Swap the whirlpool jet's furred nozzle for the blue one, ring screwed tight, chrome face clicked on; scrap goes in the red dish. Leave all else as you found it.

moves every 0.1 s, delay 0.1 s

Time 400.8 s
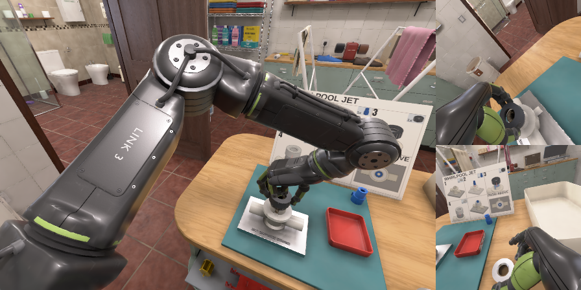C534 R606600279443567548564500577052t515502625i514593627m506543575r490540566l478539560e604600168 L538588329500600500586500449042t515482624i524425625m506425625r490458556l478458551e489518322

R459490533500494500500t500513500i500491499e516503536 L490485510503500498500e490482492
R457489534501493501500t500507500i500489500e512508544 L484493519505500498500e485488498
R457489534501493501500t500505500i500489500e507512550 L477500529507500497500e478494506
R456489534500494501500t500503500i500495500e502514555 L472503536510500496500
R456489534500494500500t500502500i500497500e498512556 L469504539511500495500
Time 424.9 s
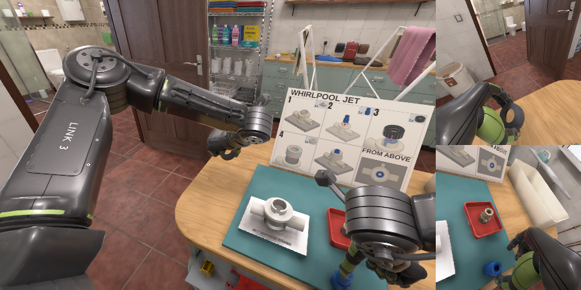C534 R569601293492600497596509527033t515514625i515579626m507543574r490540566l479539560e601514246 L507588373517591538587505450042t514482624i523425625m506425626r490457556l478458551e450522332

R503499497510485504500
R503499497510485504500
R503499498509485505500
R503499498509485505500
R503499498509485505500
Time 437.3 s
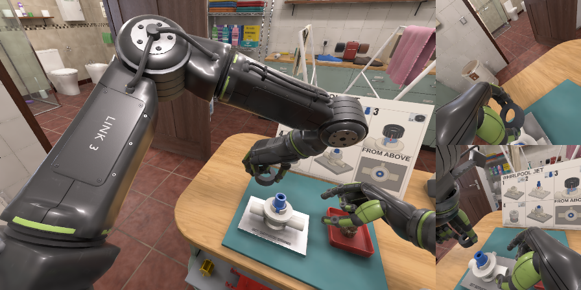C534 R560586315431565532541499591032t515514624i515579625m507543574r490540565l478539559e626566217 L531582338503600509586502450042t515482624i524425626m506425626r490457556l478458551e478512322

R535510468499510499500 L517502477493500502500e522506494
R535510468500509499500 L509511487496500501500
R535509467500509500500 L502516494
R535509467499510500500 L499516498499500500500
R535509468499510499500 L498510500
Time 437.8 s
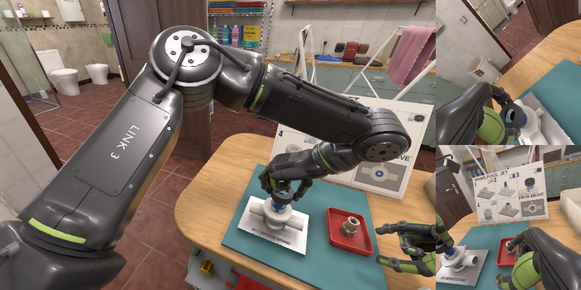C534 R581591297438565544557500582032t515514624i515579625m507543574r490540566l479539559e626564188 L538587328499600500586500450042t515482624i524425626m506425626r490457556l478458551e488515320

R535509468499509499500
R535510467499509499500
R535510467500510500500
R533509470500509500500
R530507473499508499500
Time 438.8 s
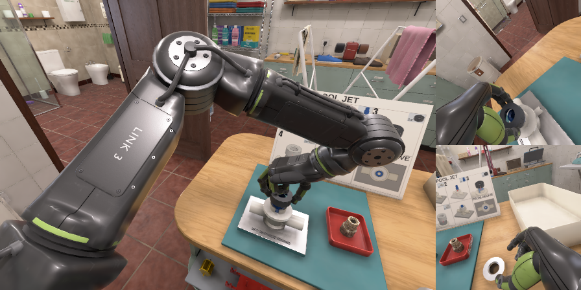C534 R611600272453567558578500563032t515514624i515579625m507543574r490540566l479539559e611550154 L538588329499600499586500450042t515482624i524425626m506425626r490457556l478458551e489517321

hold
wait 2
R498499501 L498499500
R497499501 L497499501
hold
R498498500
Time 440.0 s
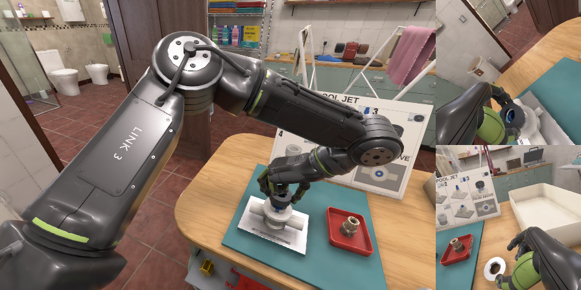C534 R611600272453567558578500563032t515514624i515579625m507543574r490540566l479539559e611551155 L538589329499600499586500450042t515482624i524425626m506425626r490457556l478458551e489517321

L500503500
L499504500
L498504500
L498503499
L499503499
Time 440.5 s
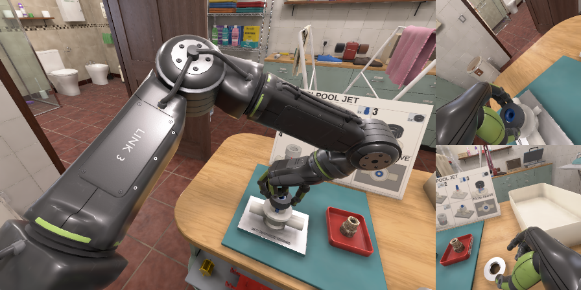C534 R611600272453567558578500563032t515514624i515579625m507543574r490540566l479539559e611551155 L538591329499600499586500450042t515482624i524425626m506425626r490457556l478458551e489518321

L499504500
L499504500
L499503500
L498503500
L498502500
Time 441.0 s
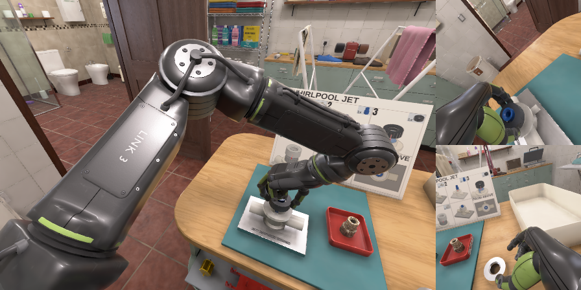C534 R611600272453567558578500563032t515514624i515579625m507543574r490540566l479539559e611551155 L538593329499600499586500450042t515482624i524425626m506425626r490457556l478458551e490519322

hold
L499500499
hold
hold
L497499501
L496499501
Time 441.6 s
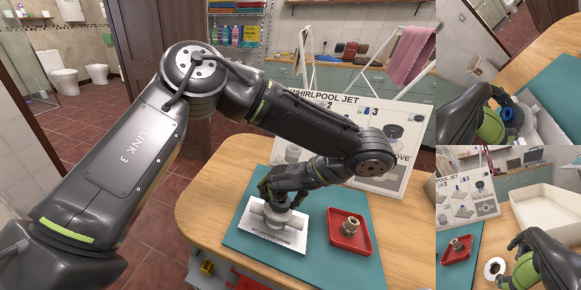C534 R611600272453567558578500563032t515514624i515579625m507543574r490540566l479539559e611551155 L538594329499600499586500450042t515482624i524425626m506425626r490457556l478458551e490520322

hold
Li497520495m500519493
L501498500
L503498499
hold
hold
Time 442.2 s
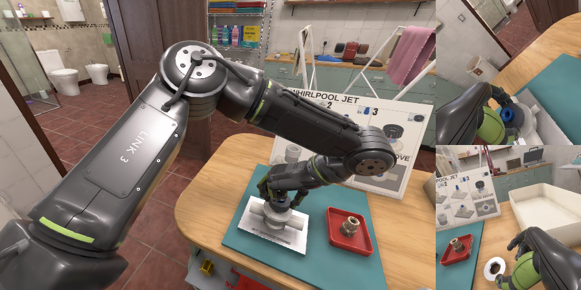C534 R611600272453567558578500563032t515514624i515579625m507543574r490540566l479539559e611551155 L538594329499600499586500450042t515482624i523425626m506425626r490457556l478458551e490520322

L498500498
L496500497
L496499498
hold
L499498501
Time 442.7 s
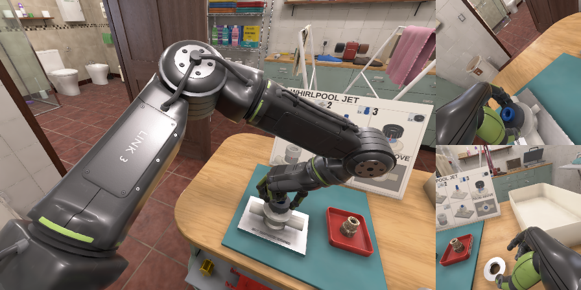C534 R611600272453567558578500563032t515514624i515579625m507543574r490540566l479539559e611551154 L538594328499600500586500450042t516482624i523425626m506425625r490457556l478458551e490519322

L501498503
L500499503
L499500501
L499499498
L500499496
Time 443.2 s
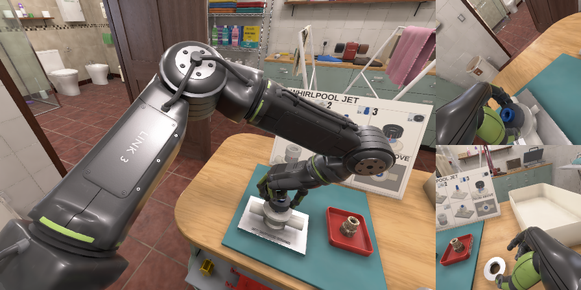C534 R611600272453567558578500563032t515514624i515579625m507543574r490540566l479539559e611551155 L538594329499600499586500450042t515482624i523425626m506425625r490457556l478458551e490520322

L500499496
hold
L499500499
L498501500t502462487
L498503500
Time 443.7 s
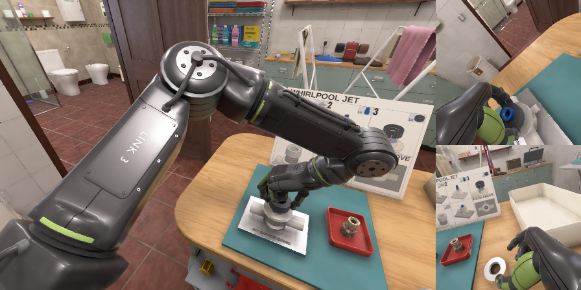C534 R611600272453567558578500563032t515514624i515579625m507543574r490540566l479539559e611551154 L538594329499600500586500450042t515482624i523425626m506425625r490457556l478458551e490520322

L498504500
L499503500
hold
hold
L499499499
L499497500
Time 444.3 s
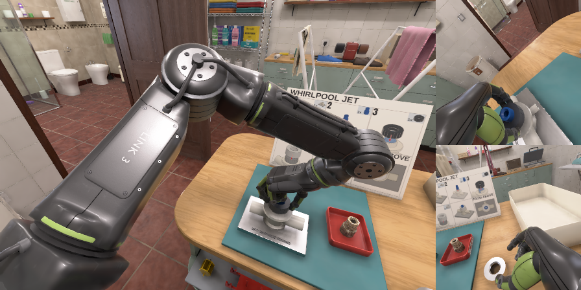C534 R611600272453567558578500563032t515514624i515579625m507543574r490540566l479539559e611551155 L538595329499600500586500450042t515482624i523425626m506425625r490457556l478458551e490520322

L499497500
hold
hold
L498495498
L496494497
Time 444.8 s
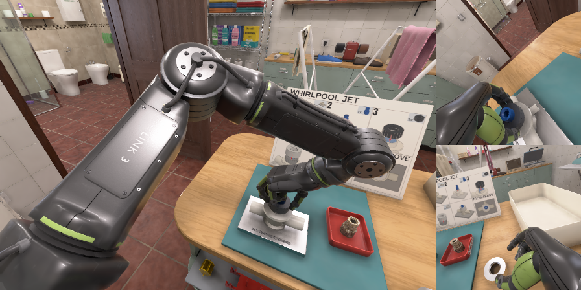C534 R611600272453567558578500563032t515514624i515579625m507543574r490540566l479539559e611551155 L538594329499600500586500450042t514482624i523425626m506425625r490457556l478458551e490520322

L497496498
hold
L498498499
L499499501
L499499501e501498498
hold
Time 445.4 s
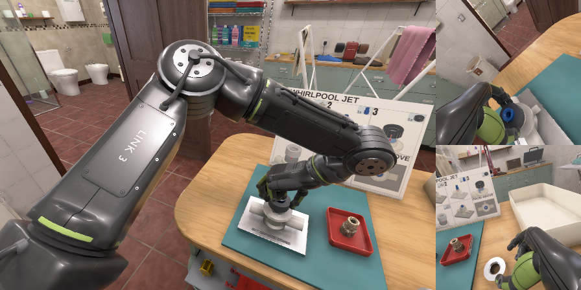C534 R611600272453567558578500563032t515514624i515579625m507543574r490540566l479539559e611551154 L538593329499600499586500450042t514482624i523425626m506425625r490457556l478458551e489519322

hold
hold
L498501498
L497501497
hold
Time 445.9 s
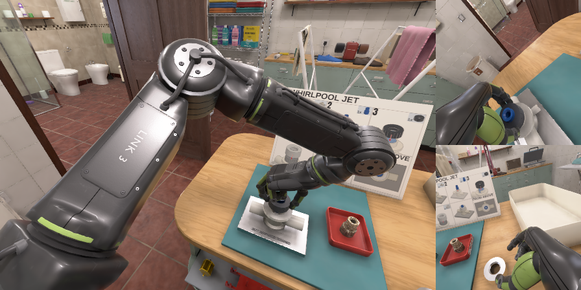C534 R611600272453567558578500563032t515514624i515579625m507543574r490540566l479539559e611551155 L538593329499600500586500450042t514482624i523425626m506425625r490457556l478458551e490519322

L498500498
L499500500
L499500501500500500500
L499499501
L499499501
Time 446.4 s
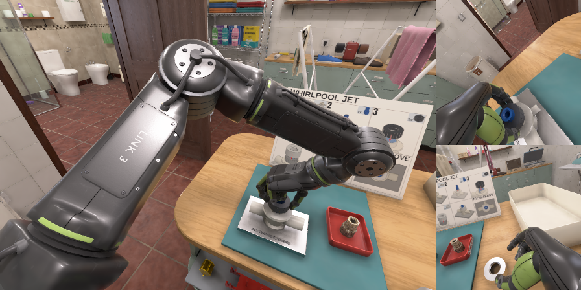C534 R611600272453567558578500563032t515514624i515579625m507543574r490540566l479539559e611551155 L538594329499600500586500450042t514482624i523425626m506425625r490457556l478458551e490519322

hold
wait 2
L499500499
L499503499
L499505500
L499503500
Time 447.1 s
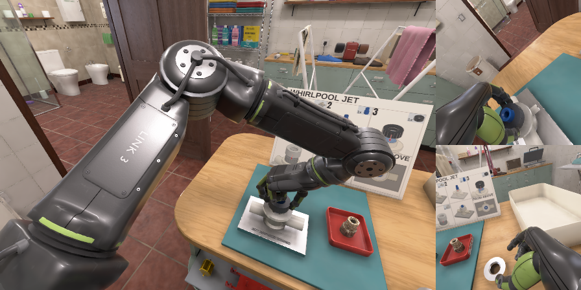C534 R611600272453567558578500563032t515514624i515579625m507543574r490540566l479539559e611551155 L538594329499600500586500450042t514482624i523425626m506425625r490457556l478458551e490520322

hold
hold
L499502500500511500500
L499502500500524500500
L499502500500537500500
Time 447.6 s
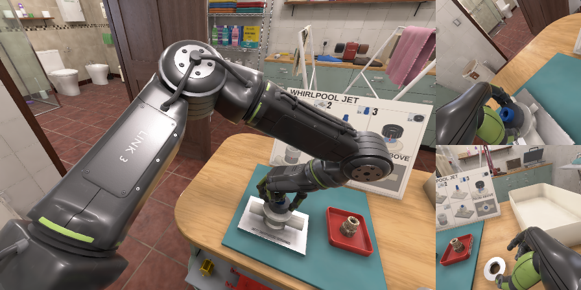C534 R611600272453567558578500563032t515514624i515579625m507543574r490540566l479539559e611551155 L538595329499600500580501440042t514482624i523425626m506425625r490457556l478458551e490519322

L499502500500547500500e476489505
L499501500499551500500
L499501500499551500500e463494510
L499501500500552500500
L498501500500553500500
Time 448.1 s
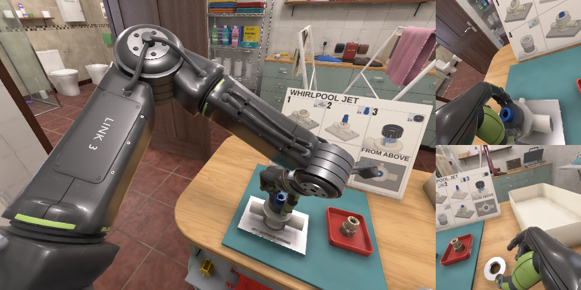C534 R611600272453567558578500563032t515514624i515579625m507543574r490540566l479539559e611551155 L538595329500600500504500400042t514483624i523425626m506425625r490457556l478458551e475515326

L498501501500553500500e450509512
L498500501500551500500
L498500500500548500500
L498500501500545500500e465510502
L498500501500541499500
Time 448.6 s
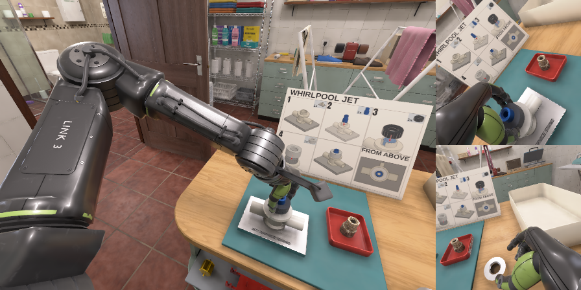C534 R611600272453567558578500563032t515514624i515579625m507543574r490540566l479539559e611551155 L538595329499600499421499438042t514483624i523425626m506425625r490457556l478458551e450521332

L498500501500537499500e482509502
L499499501500533499500e487517506
L499499501500533500500e489534512
L499499501500534500500e493545514
L499499501500536499500e500548513
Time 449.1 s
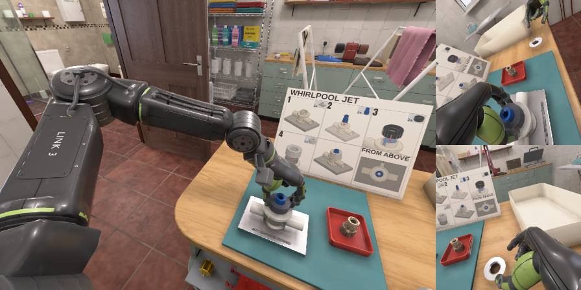C534 R611600272453567558578500563032t515514624i515579625m507543574r490540566l479539559e611551155 L538595329499600500400499501042t515483624i523425626m506425625r490457556l478458551e441530334

L498499502500534499500e505542510
L498499502500530500500
L499499501500521500500
L499499501500510499500
hold
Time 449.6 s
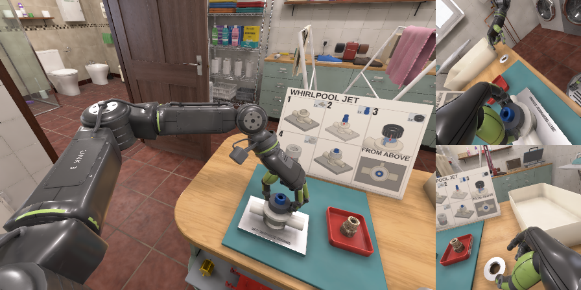C534 R611600272453567558578500563032t515514624i515579625m507543574r490540566l479539559e611551155 L538595329499600500413500550042t515483624i523425626m506425625r490457556l478458551e444547339

hold
hold
L499499501500511500500
L499500501500523500500
L499500502500536500500
L499500502501546500500
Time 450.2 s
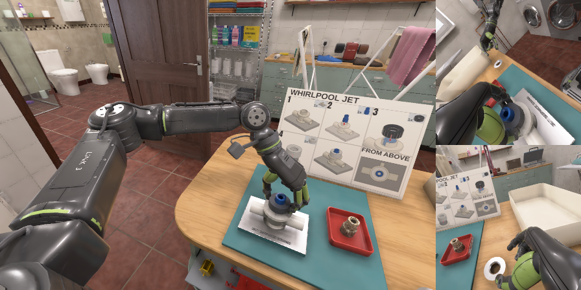C534 R611600272453567558578500563032t515514624i515579625m507543574r490540566l479539559e611551155 L538595329500600500423500564042t515482624i523425626m506425625r490457556l478458551e448549340

L499500501500550500500e546503499
L499500501500552501500
L499500501500552500500
L499500501500552500500e547497490
L499500501501551500500e542480487
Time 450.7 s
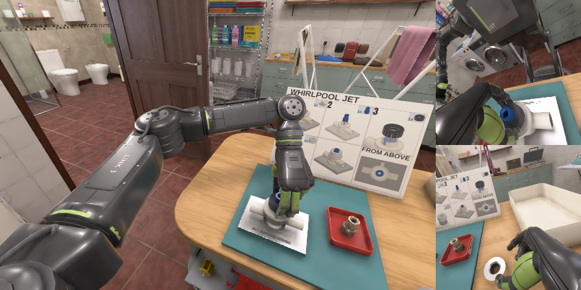C534 R611599272453567558578500563032t515514624i515579625m507543574r490540566l479539559e611551155 L538595329500600500505500600042t515482624i523425626m506425625r490457556l478458551e471552338

L499500501501552500500e537469484
L499500500501551501500e532469482
L499500500500549501500e526470482
L499500500500541501500e517478486
L499500500500529500500t502471492i499516496m500515496
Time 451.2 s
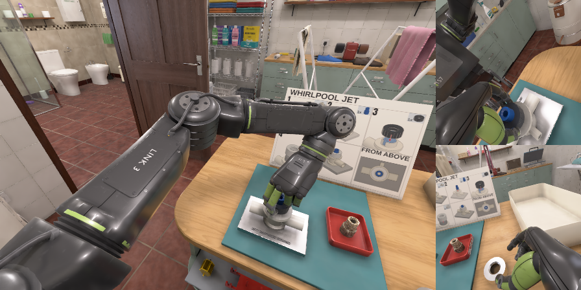C534 R611600272453567558578500563032t515514624i515579625m507543574r490540566l479539559e611551155 L538595329500600500585500553042t515482624i523425626m506425625r490457556l478458551e489538330

L499500500500515500500t500490498i500505499m500505499e504495496
L499500500500502500500t500501500i500499500m500499500
L499500500500489500500t500503500i499497500m500497500
L499500500500477500500t500504500i499495500m500495500
L499499500500463500500t501508500i500492500m500492500r500502503l501502502e491503505
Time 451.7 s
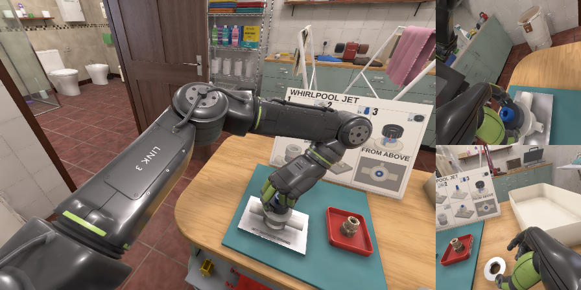C534 R611600272453567558578500563032t515514624i515579625m507543574r490540566l479539559e611551155 L538595329499600500593501536047t514485624i523423625m505422626r490457556l478458551e491536329

L498499500500453499500t501505500m501496500r500503504l500501503
L498498500501448499500t501501500i501499500m501499500r500502507l501502506e473500512
L498499499500448500500l500501504
L498498499500448499500r500500504l500500502
L498499499500448499500r500500502l500500502
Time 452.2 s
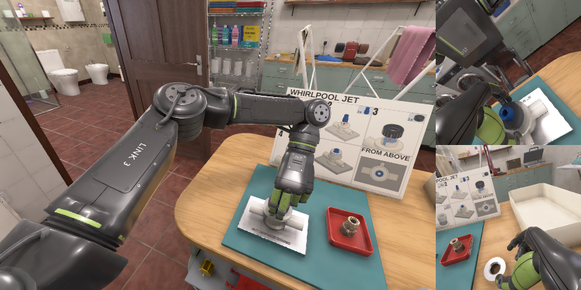C534 R611599272453567558578500563032t515514624i515579625m507543574r490540566l479539559e611551154 L538595329499600501533500594058t515490624i524417626m506417626r490460563l479460556e479537334

L498498500500448499500r500500502l501501503e450508511
L499498500500447499500
L499498500500447499500e452492500
L498498499500448499500e457481494
L499498498500450498500e466474490
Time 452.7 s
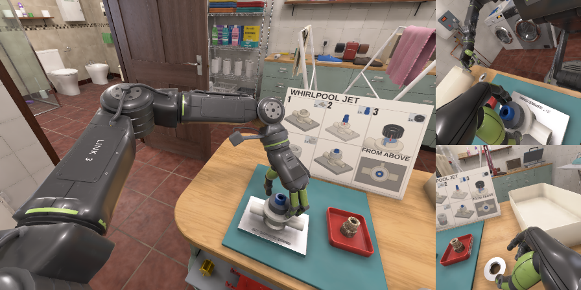C534 R611600272453567558578500563032t515514624i515579625m507543574r490540566l479539559e611551154 L538596329498600500438499579057t515489624i524417626m506417626r490460566l479461559e454537338

L499499498500453498500
L499499499500458499500e491457481
L499499498500463499500
L500499498501466499500
L499499499500471500500e529447464
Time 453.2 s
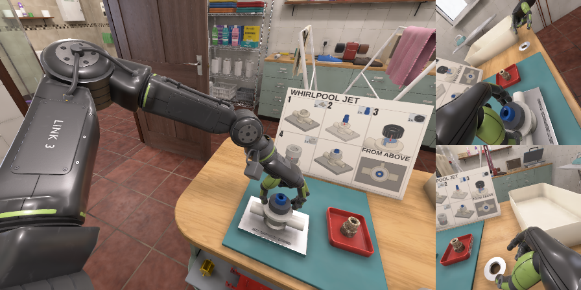C534 R611600272453567558578500563032t515514624i515579625m507543574r490540566l479539559e611551154 L538596329499600500400499505057t515489624i524417626m506417626r490460566l479461560e446517329

L498498500500477500500e520469476
L498499500500480500500e511486488
L499499501500481500500e507495495
L499499501500481500500e503502501
L500499500500481499500e500507507
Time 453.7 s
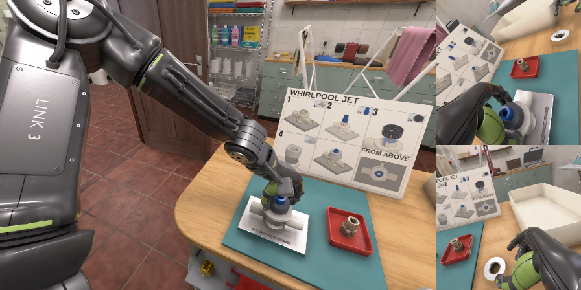C534 R611600272453567558578500563032t515514624i515579625m507543574r490540566l479539559e611551155 L538596329499600500407499462057t515489624i524417626m506417626r490460566l479461560e455501318

L500499500500471499500e503515513
L500499500500458500500e513521518
L499499500500450500500e528518513
L499499500500448500500
L500500500500448500500
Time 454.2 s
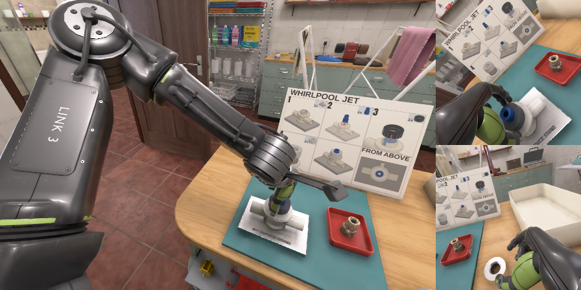C534 R611600272453567558578500563032t515514624i515579625m507543574r490540566l479539559e611551155 L538595329500600500450500413057t515489624i524417626m506417626r490460566l479461560e461509324

L500500499500448500500t500497500i500502500m500503500e545509495
L499500498500455500500t500495500i500505500m500505500e534522506
L498500499499466500500t500495500i500505500m500505500e523523508
L498500500499480500500t500495500i500505500m500506500
Li500505500m500506500
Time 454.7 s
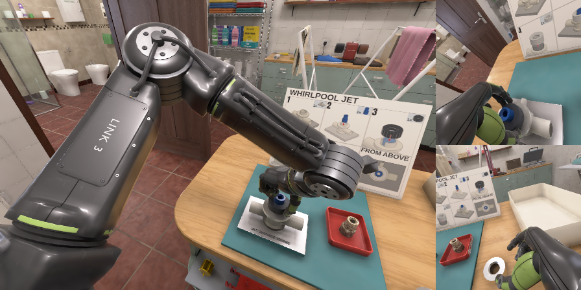C534 R611600272453567558578500563032t515514624i515579625m507543574r490540566l479539559e611551155 L538595329500600500533500406049t515485624i524422626m506421626r490460566l479461560e479515324

Lt500501500i500505500m500500499
Lt500498500i500502500m500502499
Lt501483497i499508498m500510497r500500498l500499499
Lt503468492i498515496m499517495r500500497l500500497
Lt504462488i498519495m499520493r500500497l501500497
Rt500499500i501502500m499500502 Lr500500497l501500497
